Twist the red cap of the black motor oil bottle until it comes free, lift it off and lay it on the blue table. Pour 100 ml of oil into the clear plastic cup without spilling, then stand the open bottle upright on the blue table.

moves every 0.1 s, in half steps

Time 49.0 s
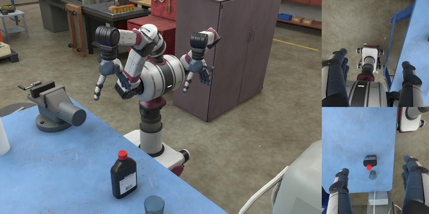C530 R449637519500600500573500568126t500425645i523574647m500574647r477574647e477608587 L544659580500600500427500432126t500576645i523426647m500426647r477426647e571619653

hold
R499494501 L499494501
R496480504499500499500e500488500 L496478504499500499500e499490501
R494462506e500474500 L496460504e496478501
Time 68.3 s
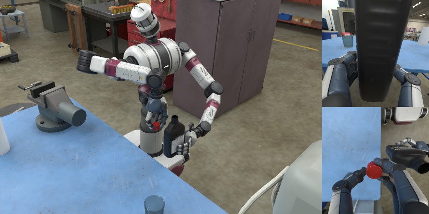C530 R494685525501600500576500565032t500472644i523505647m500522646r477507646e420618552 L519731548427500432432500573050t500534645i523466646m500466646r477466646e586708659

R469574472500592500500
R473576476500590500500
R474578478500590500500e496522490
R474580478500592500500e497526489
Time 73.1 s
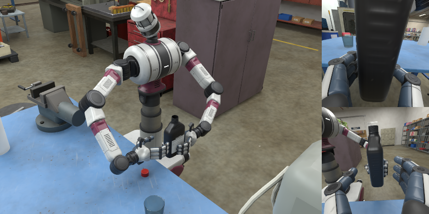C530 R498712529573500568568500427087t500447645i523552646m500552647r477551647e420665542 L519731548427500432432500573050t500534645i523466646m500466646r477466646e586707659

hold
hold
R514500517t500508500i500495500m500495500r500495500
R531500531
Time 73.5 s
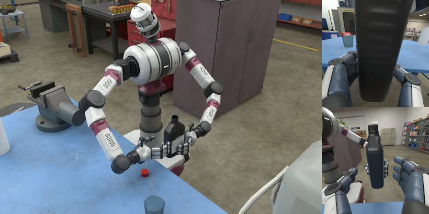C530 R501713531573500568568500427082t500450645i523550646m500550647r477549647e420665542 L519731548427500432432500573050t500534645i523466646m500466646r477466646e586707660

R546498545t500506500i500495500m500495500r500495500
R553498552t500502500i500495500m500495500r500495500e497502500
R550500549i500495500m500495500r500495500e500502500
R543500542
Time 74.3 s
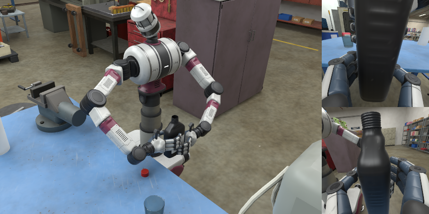C530 R516712545573500568568500427065t500457645i523540646m500540647r477540647e422664542 L519731548427500432432500573050t500534645i523466646m500466646r477466646e586707659

R500500500t500501500i500501500m500501500r500501500
Rt500503500i500496500m500496500r500496500
Rt500505500m500495500r500495500
Rt500505500
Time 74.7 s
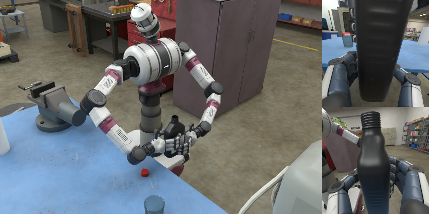C530 R516713545573500568568500427059t500460645i523537646m500537647r477537647e422664542 L519731548427500432432500573050t500534645i523466646m500466646r477466646e586708660

Rt500505500i500495500m500495500r500495500
Rt500505500i500495500m500495500r500495500
Rt500501500i500499500m500495500r500495500
Rt500507499i500497500m500497500r500497500
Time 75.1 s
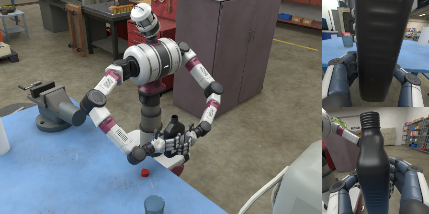C530 R516713545573500568568500427054t500462645i523535647m500534647r477534647e422664542 L519731548427500432432500573050t500534645i523466646m500466646r477466646e586708660

Rt500521495i500490498m500491498r500491498
Rt500534488i500483496m500484496r500484496
Rt500535487i500481496m500481496r500481496
Rt500536486i500480495m500480495r500480495
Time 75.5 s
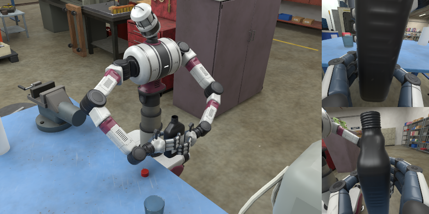C530 R516713545573500568568500427051t500465644i523534646m500534647r477534647e422664542 L519731548427500432432500573050t500534645i523466646m500466646r477466646e586708660

Rt500535487
hold
hold
Lt500482496i500511498m500511498r500511498
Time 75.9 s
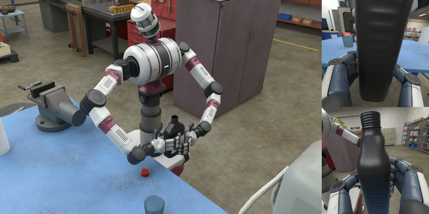C530 R516713545573500568568500427051t500465644i523534646m500534647r477534647e421664542 L519731548427500432432500573050t500534645i523466646m500466646r477466646e586708660

Lt500501500i500501500m500501500r500501500
Lt500501500i500499500m500499500r500499500
Lt500502500i500497500m500497500r500497500
Lt500502500i500496500m500496500r500496500
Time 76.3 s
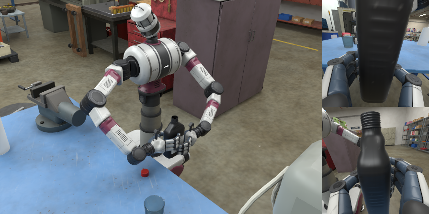C530 R516713545573501568568500427051t500465644i523534646m500534647r477534647e422664542 L519730547427500432432500573056t500537645i523464647m500464647r477464646e586707659

Lt500506500i500494500m500494500r500494500
hold
Lt500504500i500497500m500497500
hold
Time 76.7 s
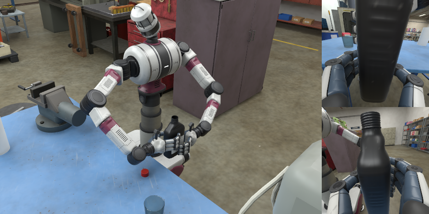C530 R516713545573501568568500427051t500465644i523534646m500534647r477534647e422664542 L519731548427500432432500573065t500542645i523459647m500459647r477459647e586707659

hold
R494496497 L506500506t500508500i500492500m500492500r500492500
R487494490 L514500514t500515500i500485500m500485500r500485500
R479494479500502500500 L526502525
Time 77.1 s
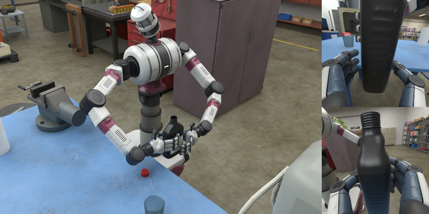C530 R514713543573501568568500427051t500465644i523534646m500534647r477534647e421664542 L521731549427500432432500573083t500551645i523450647m500450647r477450647e587707661

R470494468500504500500 L534504534
R463492461506508503500 L540510539
R463492455513514510500 L541520541
R467492454518520513500 L541530541
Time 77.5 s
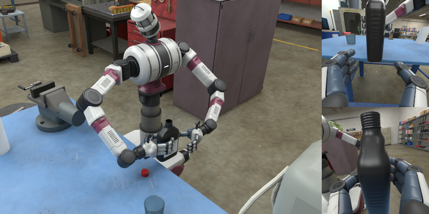C530 R507712534578500562562508422051t500465644i523534646m500534647r477534647e417663543 L530734557427500432432500573094t500557645i523445647m500445647r477445647e593708669

R473492451520522514500 L538538538
R478492454521522515500 L533542532
R483494455524524515500 L527540527
R486494458526524514500 L519536521
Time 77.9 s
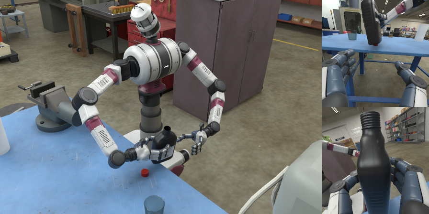C530 R502711524588500548546528415051t500465644i523534646m500534647r477534647e411662545 L536742564427500432432500573095t500557645i523445647m500445647r477445647e594710675

R488494458526524511500 L514528514
R493496459526522511500 L510518510
R494496460526522511500
R494496460527524510500
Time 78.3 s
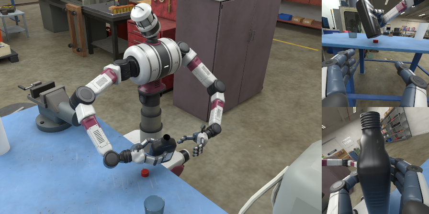C530 R500710514595500532528547416051t500465644i523534646m500534647r477534647e408662547 L538746565427500432432500573095t500557645i523445647m500445647r477445647e593712676

R494496460528524508500
R494494460527522507500
R497494460527522507500
R495494459528524505500
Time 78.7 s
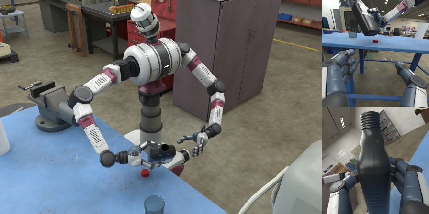C530 R499710505599500516512564424051t500466644i523534646m500534647r477534647e406662548 L538746565427500432432500573095t500557645i523445647m500445647r477445647e593712676

R495496459528524503500
R494496458530524501500
R494496452530522501500
R494494452527522501500
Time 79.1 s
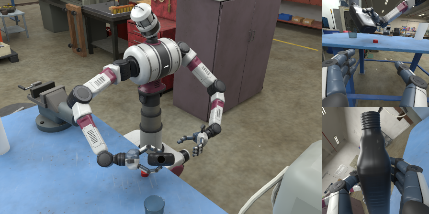C530 R498710495600500499500578438051t500466644i523534646m500534647r477535647e404662548 L538746565427500432432500573095t500557645i523445647m500445647r477445647e593712676

R495494453523520500500t500534488i500479495m500478495r500478495
R494494458520516497500
R495496462516512498500
R497496475511508500500
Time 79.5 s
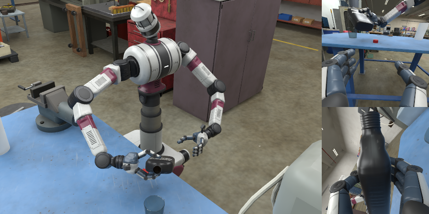C530 R497709486599500489494585448051t500466644i523534646m500534647r477535647e406662548 L538746565427500432432500573095t500557645i523445647m500445647r477445647e593712676

R499496490
hold
hold
hold
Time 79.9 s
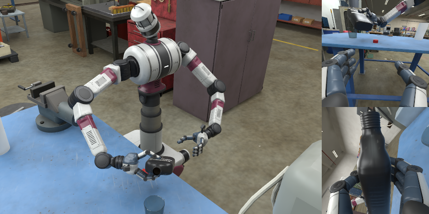C530 R497709485599500487493586449051t500466644i523534646m500534647r477535647e406662547 L538746565427500432432500573095t500557645i523445647m500445647r477445647e593712676

R501496501503500497500
hold
R500496503503500500500
hold
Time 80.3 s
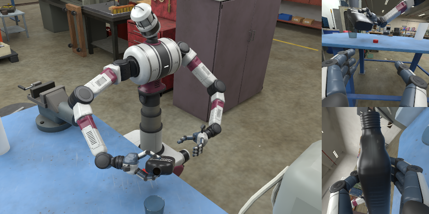C530 R497709485599500487493586450051t500466644i523534646m500534647r477535647e406662547 L538746565427500432432500573095t500557645i523445647m500445647r477445647e593712676

hold
hold
R500502494510500499500
R498508487517500497500
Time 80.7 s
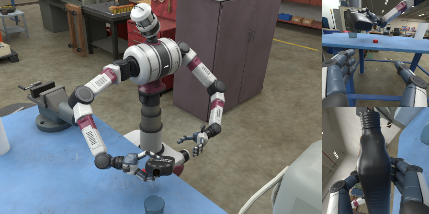C530 R497710484599500487494588453051t500466644i523534646m500534647r477535647e407662547 L538746565427500432432500573095t500557645i523445647m500445647r477445647e593712676

R498514479524500496500
R500518472528500497500
R498522479531500497500
R499522490530500496500
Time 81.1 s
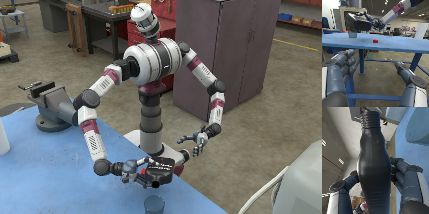C530 R496715480599500488496596472051t500466644i523534646m500534647r477535647e413665544 L538746565427500432432500573095t500557645i523445647m500445647r477445647e593712676

R500520500527500496500t500534487m500479495r500479495
R501516501523500497500
R501510501518502498500
R499506501513502498500
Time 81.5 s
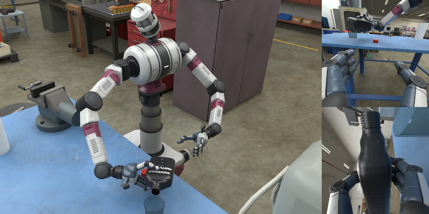C530 R496719480599500487498599486051t500466644i523534646m500535647r477535647e416667544 L538746565427500432432500573095t500557645i523445647m500445647r477445647e593712676

R499500501
R500498500
hold
hold
